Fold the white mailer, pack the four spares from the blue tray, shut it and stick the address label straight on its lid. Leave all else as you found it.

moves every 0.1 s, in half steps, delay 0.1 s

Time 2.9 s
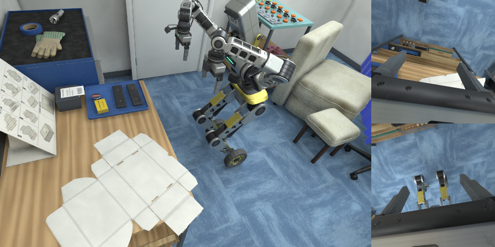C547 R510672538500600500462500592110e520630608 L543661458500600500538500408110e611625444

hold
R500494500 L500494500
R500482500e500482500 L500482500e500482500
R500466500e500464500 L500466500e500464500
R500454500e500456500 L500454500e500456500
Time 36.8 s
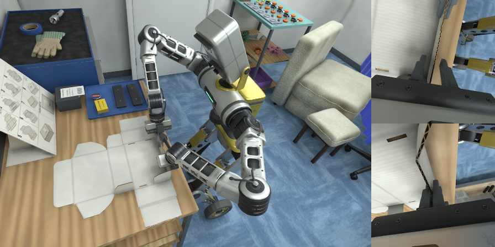C547 R491716407515590460593500536003e472625487 L500716385485591539594500535030e560646317

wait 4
R500500500
hold
hold
hold
R500500500500500500533
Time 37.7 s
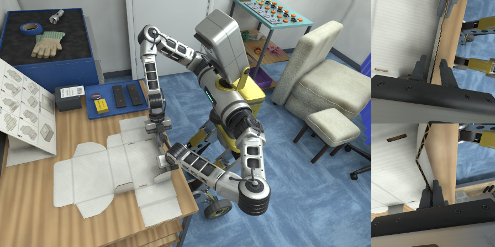C547 R491716407515590460593500536003e472625487 L500716384485591539594500535030e560646317

hold
hold
hold
R500484500 L500500500500500500470
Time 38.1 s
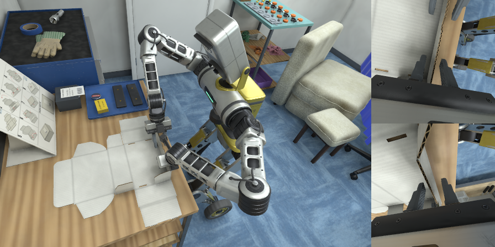C547 R491716407515590460593500536036e472625487 L500716384485591539594500535030e560646317

R500444502
R500426518502500500505
R497450558
R496482592 L500502500
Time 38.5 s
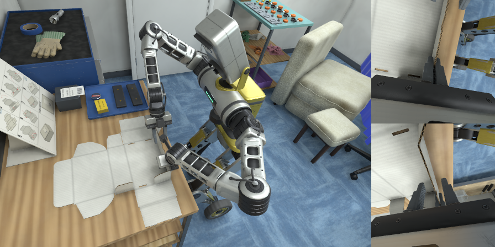C547 R491706409515591460594500535041e473622493 L500716384485591539594501535003e560646317

R497494604e520502611 L500506500
R509498600e522514610 L500508500
R535508591e517536603
R547530575e508548578
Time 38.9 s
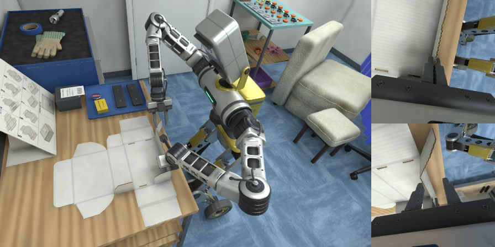C547 R492703430515591460594500535041e477622516 L500716384485591539594501535003e560646317

R538562547e487564539
R509570527500500500515e481574526
R461542523e499570542
R429512521502500500510e511546544
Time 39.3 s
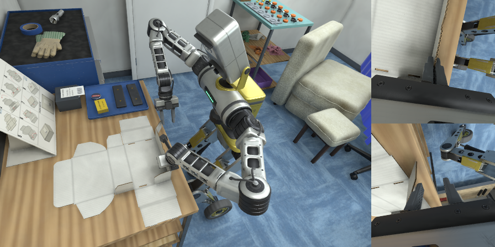C547 R498714441515590460594500535056e476636528 L500716384485591539594501535003e560646317

R433500504e502518512
R446500481e488500480
R452500464500502500500e480494465
R458500448
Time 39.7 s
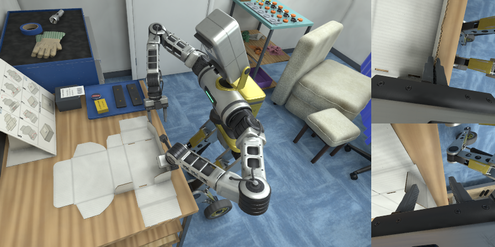C547 R485716442515591461593500536066e476642532 L500716384485591539594501535003e560646317

R470500436
R485500431500500500492
R502500438
R517500446
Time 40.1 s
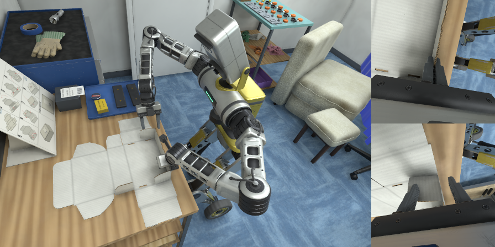C547 R478716429515591461594499535058e470641518 L500716384484591539593501536003e560646317

R524500451
R528500457500500502489e492484451
R528500467e497482459
R525500477498500500484e500488472
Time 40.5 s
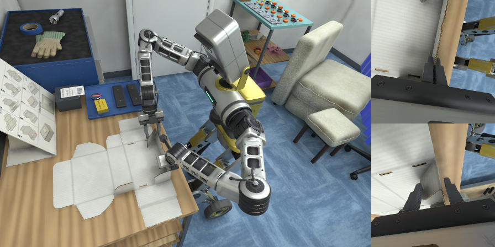C547 R483716418515591461594500535047e467638506 L500716384484591539593501536003e560646317

R518500486
R511500493
R504500497
hold
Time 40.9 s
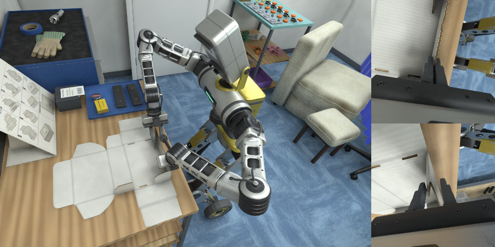C547 R487716415515591460594500535031e467637502 L500716384484591539594501535003e560646317

R500500498500500500478
hold
R500500500500500500529
R493490507
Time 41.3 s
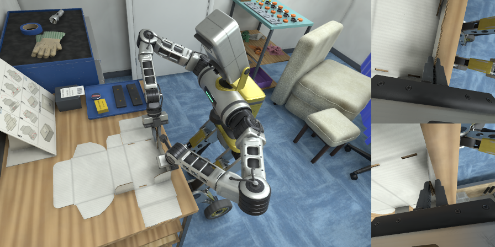C547 R487716415514591460594500535011e467636501 L500716384485591539594501535003e560646317

R482476514500498498540
R475460521500498498513
R470448526
R466454528499490506500
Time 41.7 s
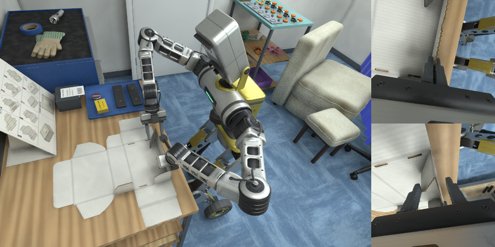C547 R484711418515590460594500535053e468636507 L500716384484591539594501535003e560646317

R461472523497476512497
R457482519492470513500
R457484519492468515500
R455486519494468515500
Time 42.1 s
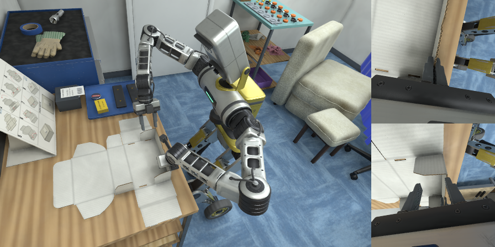C547 R477703422515590460589506546050e470637516 L500716384484591539594501535003e560646317

R453492518494468515500
R454498516492468515500
R456502515492468515500e500514512
R456504513494468515500 L500502498502500498500
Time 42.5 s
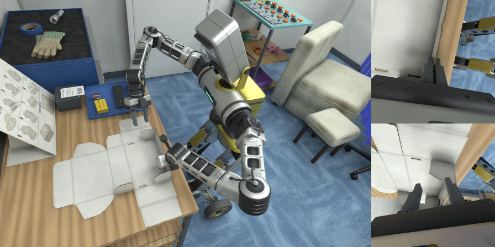C547 R466701427514589458571520567050e470642521 L500716384484591539594501535003e560646317

R456508513494468515500 L500492498504500497500
R454510514492468515500 L498484498506500497500
R454510516492468515500 L498480498506500497500
R454510514494468515500 L498480498
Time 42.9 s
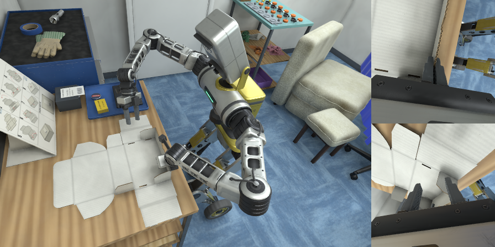C547 R456702430515589456550531581050e470645522 L500714384486590541594498535003e561646317

R456510513494468517500 L498480498504500499500
R456512511492468517500 L498480500506500499500
R457512507492468515500 L498480500506500499500
R457514503492468515500 L498486498
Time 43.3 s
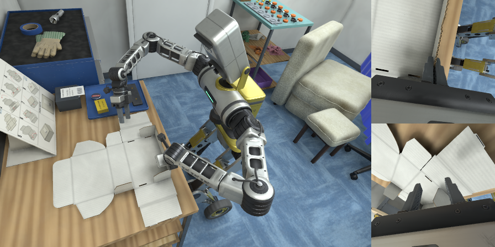C547 R446704433515588455525540588050e469650522 L499710384488589544594495535003e562646317

R456518498494468515500 L500494498502500498500
R456522494494468515500
R459524489492468515500
R459524487492468515500
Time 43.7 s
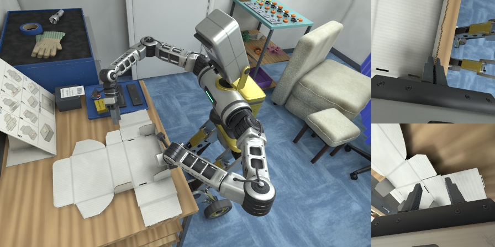C547 R437708432517587454499546589050e467654518 L499708383489588546594494535003e563646316

R460524485492470515500
R468520486494476513500e492512469
R479514491497482510500e493504475
R488506497497490506500
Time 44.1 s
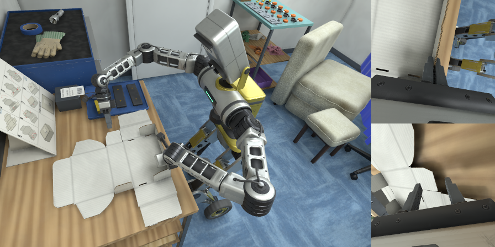C547 R428713429518587453475550583050e465659511 L499708383489588546594494535003e563646316

hold
hold
hold
R507514477496500499500
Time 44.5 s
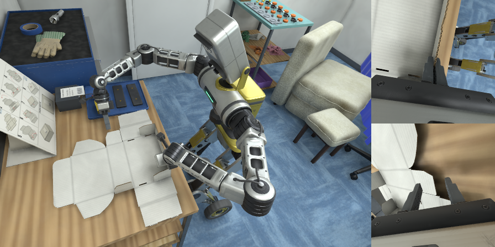C547 R427714429518586453470550581050e464659509 L499708383489588546594494535003e563646316

R516528456490500497500
R518530452489500495500
R513520463490500497500 L500502502
R507508479 L500512502498500502500
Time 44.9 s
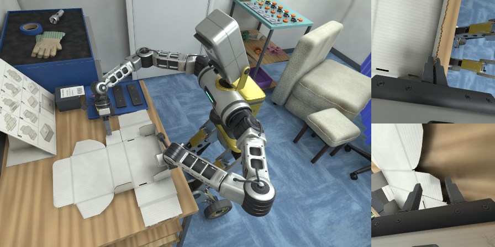C547 R430719422520583448471555578050e464663506 L499708383489588546594494535003e563646316

R503500492498500500496 L502522502496500503500
R502496496 L501526504496502503500
R502496496 L501526504494502503500
R500496498 L501526504494502503500
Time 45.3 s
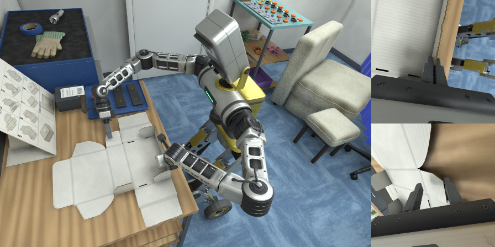C547 R431719419520582446471557577047e464664505 L500712384487589543593496536003e562647317

R502492496 L504524502494502503500
R506476485 L504516502
R509460473502500500492
R513462461504500501500
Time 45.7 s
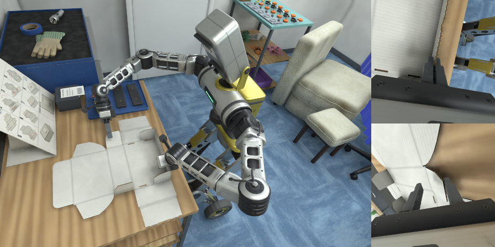C547 R431717418520582446471557577047e463663504 L500716384485591539594501535003e560647317

R516474456508500503492
R518486450510500503500
R519498446512500503496
R519510446513500506500e501484442
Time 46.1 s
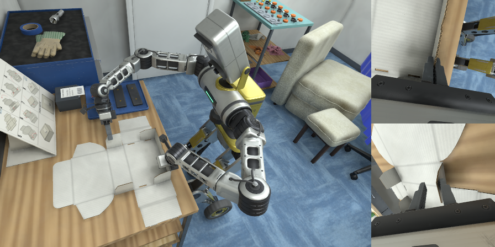C547 R435710408519585451470553579030e463658496 L500716384484591539594501535003e560647317

R519520448513500506500e504490440
R516532454511500505500e505496442
R513540459512502503500e507506446 Le498496502
R510540471512502503500
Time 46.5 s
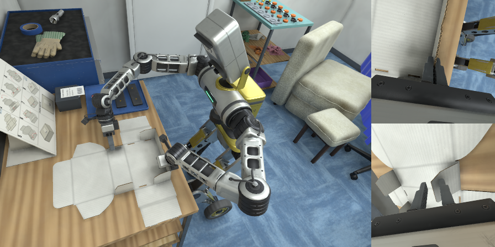C547 R439714397516590459468544584026e463656483 L500716384484591539594501535003e560647317

R508538481508500503500
R505532489504500502500
R503526492
R501514496
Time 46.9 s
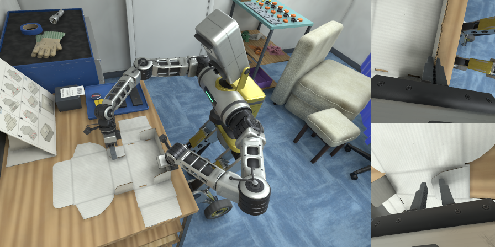C547 R441722392513593465468537587026e465659476 L500716384485591539594501535003e560646317

R500508498502500500504
R498488504508498503500
R494468515514500504500
R488454529519500506500
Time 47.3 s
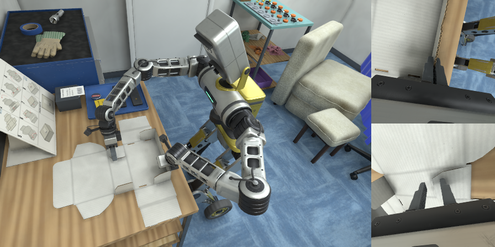C547 R441722392512594468467534588030e465658474 L500716384484591539594501535003e560646317

R485460540523500509500
R482474546525500509500
R480490548527500508500
R478512546530498502500
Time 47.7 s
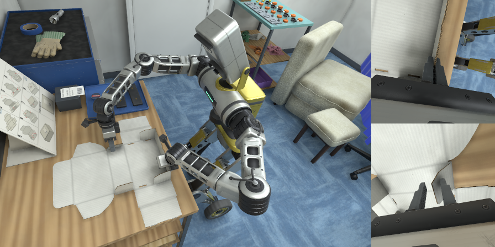C547 R438714400506598483465518592030e466650474 L500716384485591539594501535003e560646317

R477528539529498496500
R485522522519500496500
R495508507
hold
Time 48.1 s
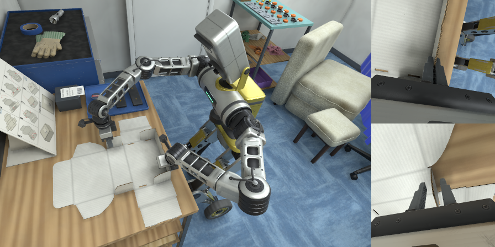C547 R433717408507600502465500594030e467652468 L500716384485591539594501535003e560646317

R500500500500500500470
hold
hold
L502508498
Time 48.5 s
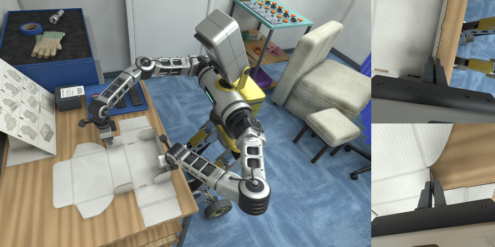C547 R434717409507600503465500594003e467652468 L500716384485591539594501535003e560646317

L502508498500500498500
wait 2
R502496502496500516500
R505490505490500531500
R509488505487500537500e494446560
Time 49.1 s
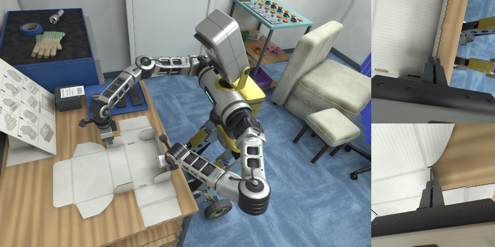C547 R434717409506600502465500594002e467650471 L500716384485591539594501535003e560646317

R511488507488502535500
R513490508488502535500
R517490508488500535500
R525492509491500527500
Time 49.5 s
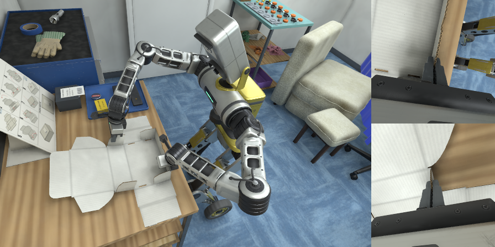C547 R437714410477597491465500594002e466640482 L500716384485591540594501535003e560646317

R533496512494500515500
R541502511497498506500
R547508510
R553514511
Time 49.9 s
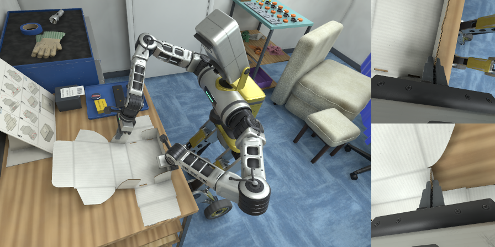C547 R441712413462591487467500594002e467634486 L500716385487591540594499533003e560646317

R557522509
R561532510
R561540512503492488500
R553546509500492500500
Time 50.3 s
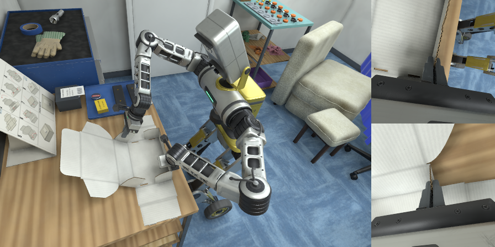C547 R448712416457589486469500595003e468632488 L502716385488591541595498532003e560646317

R544546506497492512500
R536546505496492516500
R526544501494492515500 L486508498498492504527
R516540498497492506500e496514481
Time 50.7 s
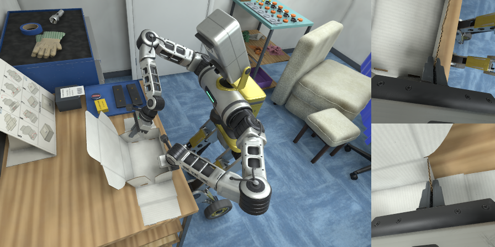C547 R455714418445582482468499595003e469631486 L502716385488591541595498532003e560646317

Re497508490
R505530495
L498496498500500502500
L498472498495512507500
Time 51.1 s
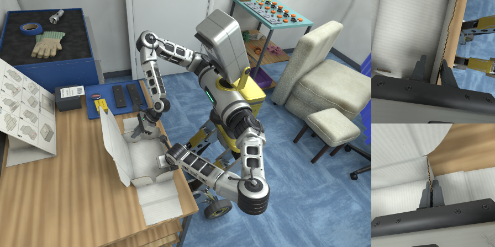C547 R457715418440577479466499594003e469631484 L500717385486591539594500535030e559646317

L498446498488522515500
L499438494486528516500
L500444486486530516500
L500458470486530516500
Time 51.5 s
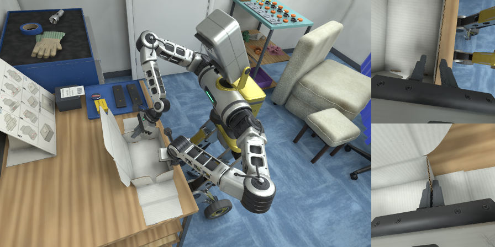C547 R457715418440577479466500594002e469631484 L500707384482592535597511521030e562643317

L502474454488530517470
L503486442488528517500
L504492434486528516500
L505492432486530516500
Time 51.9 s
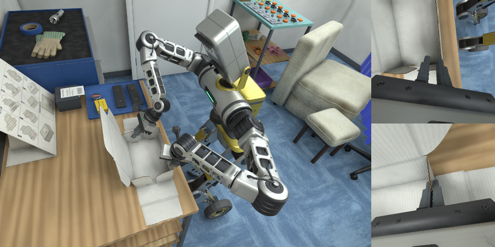C547 R457715418440577479466500594002e469631484 L501700375477593530597525497000e571645316

L505494430486530516500
L505496430486530516500
L503498432486530516500
L500504434486528516500
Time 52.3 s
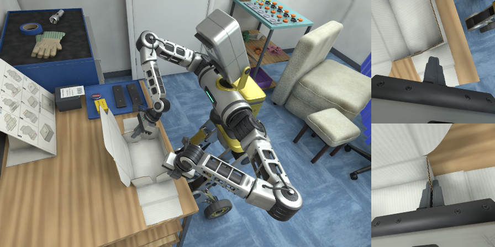C547 R457715418440577479466500594002e469631484 L503698360471592526589536472000e584651315

L496512435486528518500
L492522436486530518500
L490528438486530516500
R502528498499496490500 L490530438486530516500
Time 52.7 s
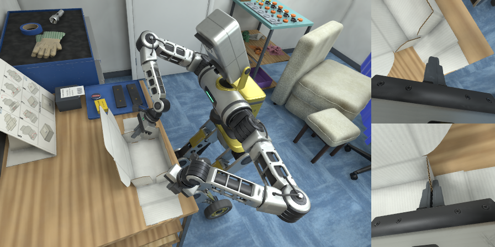C547 R457715418440577479466500594002e469631484 L503700346464590523575543450000e592657316

R502528498497496490500 L488530436486528516500
R502528500495496489500 L490532438486528516500
R502528500494498487500 L490532438486530518500
R500528500494498487500 L490530438484530518500
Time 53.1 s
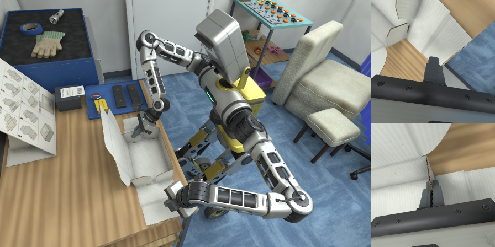C547 R457715418441577476465502594002e469631486 L501707333458588523556545431000e596660317

R500528498494498487500 L489530440486528516500
R500528498494498487500 L490524452488522513500
R500528498494498487500 L492516469493514507500
L496508485496506503500
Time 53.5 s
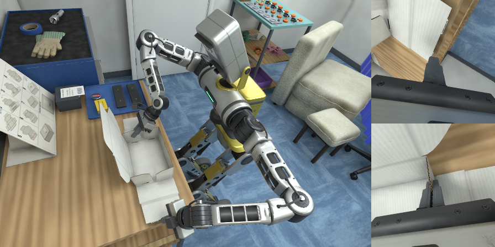C547 R457715419443577473465507594002e468632490 L500712321452585523535543417000e597661317

hold
R502528496499498490500 L498504498500500500500
hold
hold
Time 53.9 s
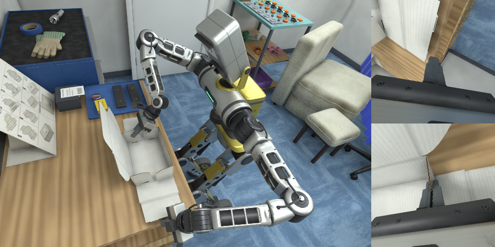C547 R457715419443577471465509593002e468633491 L499713319451584523532542415000e597661317

hold
hold
L496502499
L494504499
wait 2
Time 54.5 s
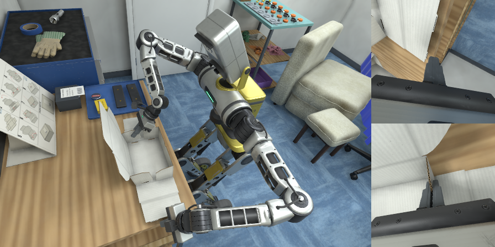C547 R457715419443577471465510593002e468633491 L499713319451584523532542415000e597660317

hold
L499542504500504500500
L500574512500508500500
L494558528
R502526496501498492500 L487516543
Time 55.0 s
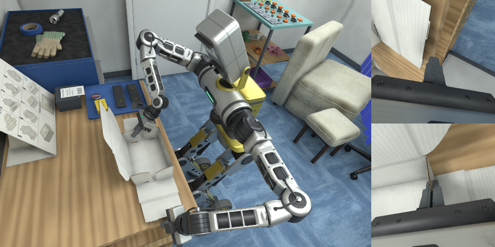C547 R457715419443577471465510593002e468633491 L499721320452584524529542414000e595661317

R504526497502498500500 L485476540504500501500
R508526497502500512500 L486448530508500501500
R510524497502500516500 L482434546512502503500
R508520497502500516500 L479434556514500504520
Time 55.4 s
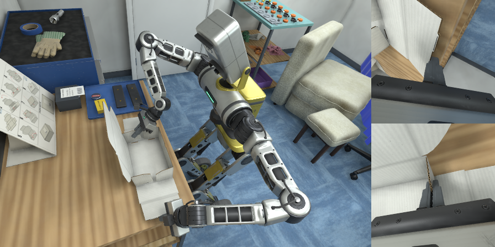C547 R458716419437573472465505594002e467634487 L497718327451583526529544415000e595660317

R508518497502500516500 L476442561516500504500
R508514497504500519500 L475452567514500504531
R506510499503500510500 L474464575512500503500
L472476579510500503516
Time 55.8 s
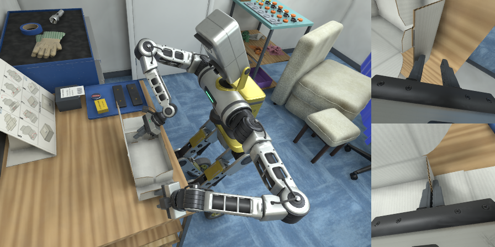C547 R459717419426562474466499594002e468637478 L492705340449579534528553420040e592659316

L472490579506502503500
L474500577502502502510e454476496
L477512570e452476496
L481520558
